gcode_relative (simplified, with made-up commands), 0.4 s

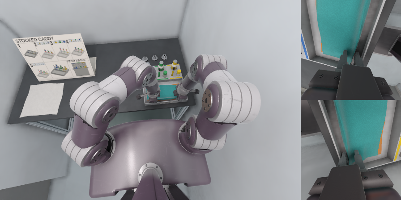R 374 -236 29, 17 1 -99, 99 1 17, 24. L 376 -56 29, 18 0 -98, -98 0 -18, 24. Base. Head -6 66. Camera 2 -8 854, 40 -4 -91, -10 -100 0

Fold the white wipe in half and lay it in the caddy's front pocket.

T1 G91 G1 X-0.6 Y0.0 Z16.2
T2 G91 G1 X-0.6 Y0.2 Z17.1
